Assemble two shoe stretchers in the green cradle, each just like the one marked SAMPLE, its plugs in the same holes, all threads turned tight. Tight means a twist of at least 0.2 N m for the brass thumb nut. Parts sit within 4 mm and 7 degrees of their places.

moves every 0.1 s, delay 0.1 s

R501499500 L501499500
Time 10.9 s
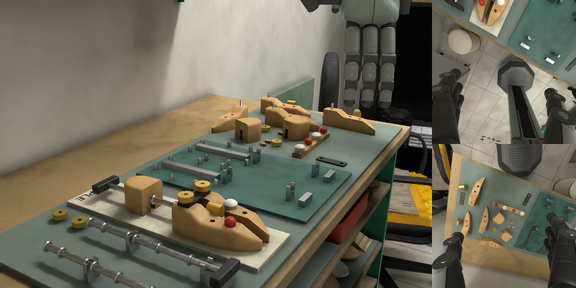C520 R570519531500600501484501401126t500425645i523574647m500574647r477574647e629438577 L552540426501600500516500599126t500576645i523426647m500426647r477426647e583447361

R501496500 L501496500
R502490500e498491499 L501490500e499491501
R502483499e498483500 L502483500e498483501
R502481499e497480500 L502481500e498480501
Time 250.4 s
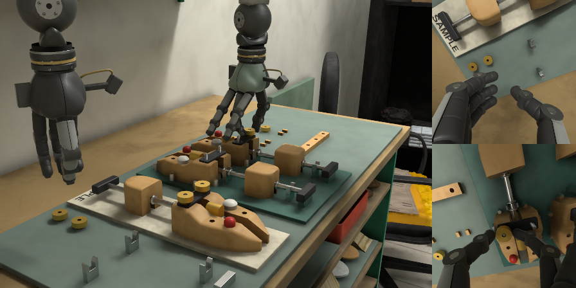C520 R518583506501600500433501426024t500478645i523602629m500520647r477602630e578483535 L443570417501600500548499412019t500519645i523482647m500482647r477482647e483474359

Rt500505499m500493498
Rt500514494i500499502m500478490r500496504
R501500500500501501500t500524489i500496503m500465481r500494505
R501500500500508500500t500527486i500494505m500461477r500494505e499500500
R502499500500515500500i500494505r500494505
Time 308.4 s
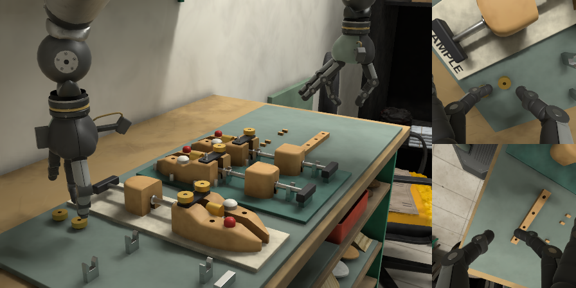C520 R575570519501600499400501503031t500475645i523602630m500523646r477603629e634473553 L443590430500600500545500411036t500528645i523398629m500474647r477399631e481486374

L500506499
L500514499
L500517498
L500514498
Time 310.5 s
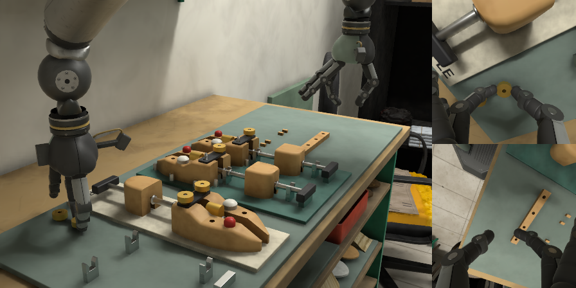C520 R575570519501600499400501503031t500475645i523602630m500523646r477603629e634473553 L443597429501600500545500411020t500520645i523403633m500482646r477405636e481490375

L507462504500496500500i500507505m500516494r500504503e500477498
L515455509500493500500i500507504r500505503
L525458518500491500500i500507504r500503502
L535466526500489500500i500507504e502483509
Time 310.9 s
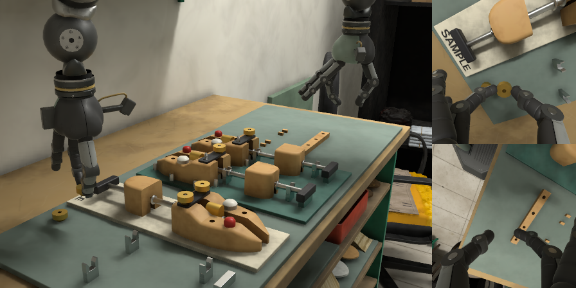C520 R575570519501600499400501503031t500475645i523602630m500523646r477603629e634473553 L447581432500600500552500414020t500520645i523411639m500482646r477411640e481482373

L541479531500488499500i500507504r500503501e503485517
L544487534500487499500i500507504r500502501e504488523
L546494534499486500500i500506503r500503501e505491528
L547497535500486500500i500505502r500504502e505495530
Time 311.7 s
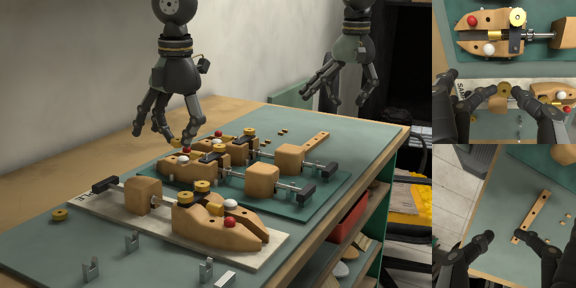C520 R575570519501600499400501503031t500475645i523602630m500523646r477603629e634473553 L484573461500600499580499440020t500520645i523423645m500482646r477418644e485474390

R500499498 L530511521500494500500
L517513511500497500500
L508510503
hold
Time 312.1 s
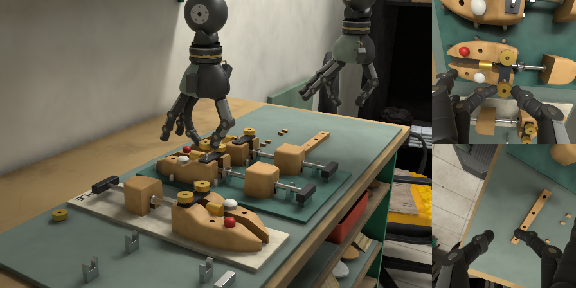C520 R575570519501600499400501503031t500475645i523602630m500523646r477603629e634473553 L495578469500600499584499446020t500520645i523423645m500482646r477420645e488478401

L500499498
hold
hold
hold
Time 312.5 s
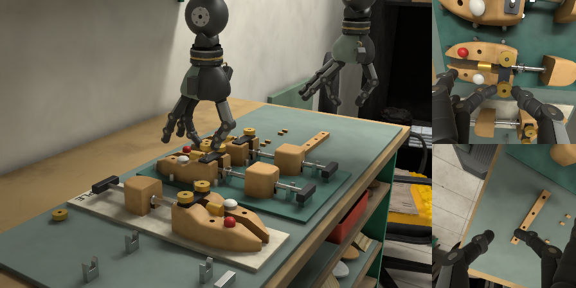C520 R575570519501600499400501503031t500475645i523602630m500523646r477603629e634473553 L495578469500600499584499446020t500520645i523423645m500482646r477420645e488479401

hold
L499500498
hold
hold
hold
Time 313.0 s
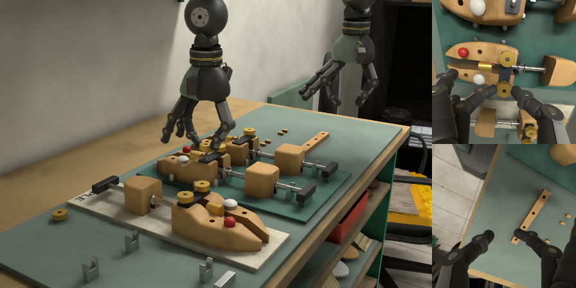C520 R575570519501600499400501503031t500475645i523602630m500523646r477603629e634473553 L495579469500600499584499446020t500520645i523423645m500482646r477420645e488479401

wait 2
L501500498
L501501498
L501502498
L500502499
L500503499
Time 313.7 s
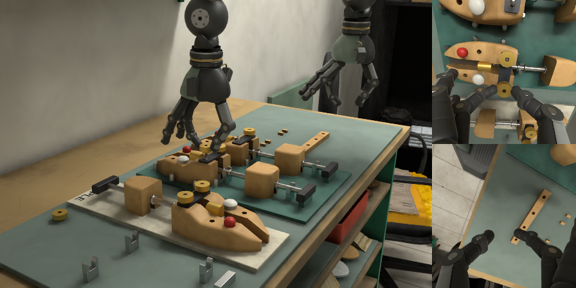C520 R575570519501600499400501503031t500475645i523602630m500523646r477603629e634473553 L495579469500600499584499446020t500520645i523423645m500482646r477420645e488480401

L501503499
L501503498
L500503498
L500503498
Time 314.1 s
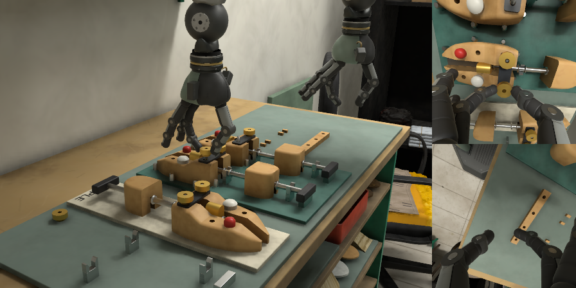C520 R575570519501600499400501503031t500475645i523602630m500523646r477603629e634473553 L495581469500600499584499446020t500520645i523423645m500482646r477420645e488481401

L500502499
hold
L501499498
hold
hold
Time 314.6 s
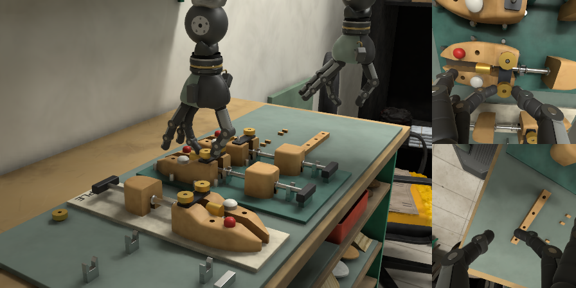C520 R575570519501600499400501503031t500475645i523602630m500523646r477603629e634473553 L495582469500600500584500446020t500520645i523423645m500483646r477420645e488481401

hold
hold
hold
L500499499500510500500
L500500499500522500500
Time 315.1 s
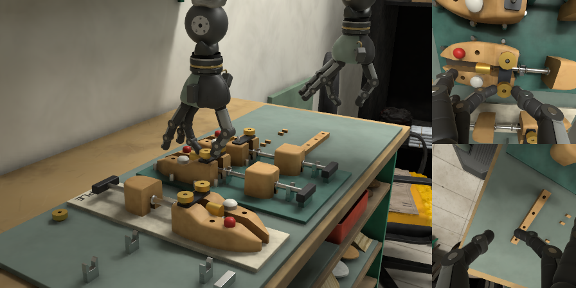C520 R575570519501600499400501503031t500475645i523602630m500523646r477603629e634473553 L495582469500600500583500445020t500520645i523423645m500483646r477420645e488481401

L500500499500537500500
L500499499500551500500e504487506
L501499499500558500500
L501499499500559500500e505485506
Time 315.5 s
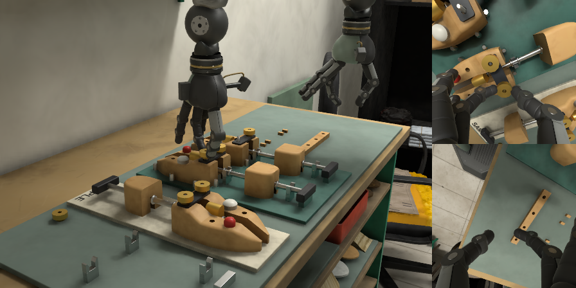C520 R575570519501600499400501503031t500475645i523602630m500523646r477603629e634473553 L495582469500600500535500406020t500520645i523423645m500483646r477420645e489478402

L501499499500558500500
L501500499500558500500e506486507
L500500499500559500500
L500499499500559500500e508484509
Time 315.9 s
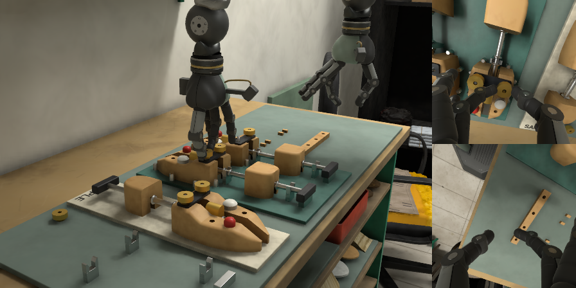C520 R575570519501600499400501503031t500475645i523602630m500523646r477603629e634473553 L495582469500600500451500413020t500520645i523423645m500483646r477420645e491471405

L500499499500560500500
L501499499500558500500
L501499499500557500500e510486510
L500500499500557500500
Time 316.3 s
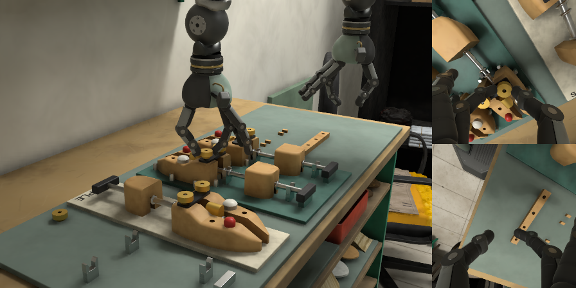C520 R575570519501600499400501503031t500475645i523602630m500523646r477603629e634473553 L495582469501600500401500483020t500520645i523423645m500483646r477420645e494464408

L500499498500556500500e505495506
L500499499500556500500e500502501
L500500499500556500500e499504500
L500500498500556500500e501501502
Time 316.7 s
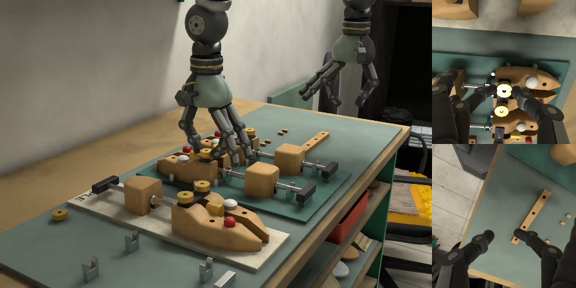C520 R575570519501600499400501503031t500475645i523602630m500523646r477603629e634473553 L495582469501600499422501563020t500520645i523423645m500483646r477420645e496461410

L500499498500557500500e500501501
L501499499500556500500e500502501
L501500499501556500500e501501502
L501500499501556500500e500501501
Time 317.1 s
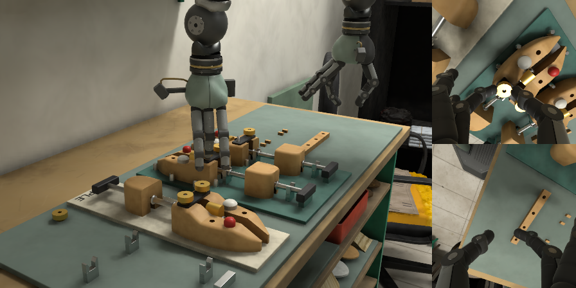C520 R575571519501600499400501503031t500475645i523602630m500523646r477603629e634473553 L495582469501600499495501600020t500520645i523423645m500483646r477420645e496461410

L501499499500556500500e498504500
L501499499500557500500e499503501
L500500499500556500500e501501502
L500499499500557500500e500502501
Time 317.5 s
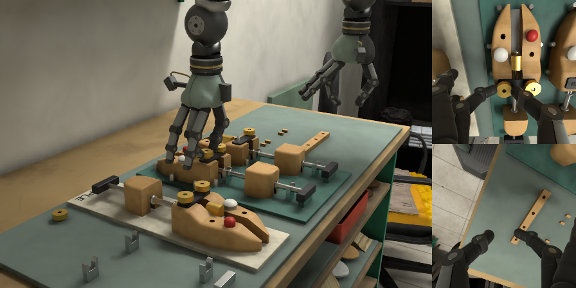C520 R575570519501600499400501503031t500475645i523602630m500523646r477603629e634473553 L495582469501600499572500570020t500520645i523423645m500483646r477420645e496461410

L501499499501553500500e499503500
L500500499501546500500e498503499
L500499499500534500500
L500499499500517500500
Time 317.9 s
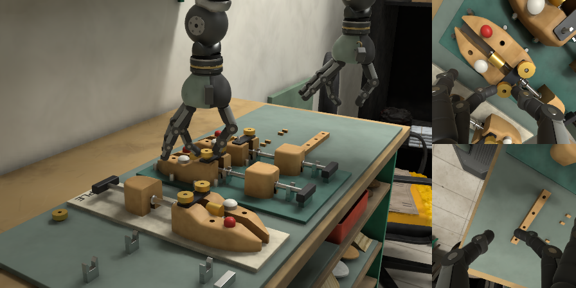C520 R575570519501600499400501503031t500475645i523602630m500523646r477603629e634473553 L495582469501600500600499504020t500520645i523423645m500483646r477420645e496461409

L500499499500505500500
hold
hold
L500500498500497500500t500493498m500510497
